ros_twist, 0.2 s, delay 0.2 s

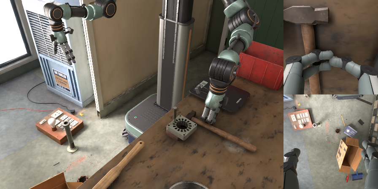R 544 -237 895, 0 0 -100, 0 100 0, 126, tips 0 -75 146, 12 74 147, -12 74 147. L 422 559 860, 0 0 -100, -100 -1 0, 0, tips 0 6 128, 12 -4 130, -12 -4 129. Camera 1131 843 1562, -58 -53 -62, -67 74 -1

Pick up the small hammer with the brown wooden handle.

right_twist: {linear: {x: 0.000, y: 0.000, z: 0.000}, angular: {x: 0.00, y: 0.00, z: 0.00}}
right_gripper: {position: 0.126}
right_thumb: {thumb_x: 0.000, thumb_y: 0.000, thumb_z: 0.000}
right_index: {index_x: 0.000, index_y: 0.000, index_z: 0.000}
right_middle: {middle_x: 0.000, middle_y: 0.000, middle_z: 0.000}
left_twist: {linear: {x: 0.002, y: 0.005, z: 0.047}, angular: {x: 0.00, y: 0.00, z: 0.00}}
left_gripper: {position: 0.012}
left_thumb: {thumb_x: 0.000, thumb_y: 0.069, thumb_z: 0.009}
left_index: {index_x: 0.000, index_y: -0.063, index_z: 0.004}
left_middle: {middle_x: 0.000, middle_y: -0.066, middle_z: 0.003}
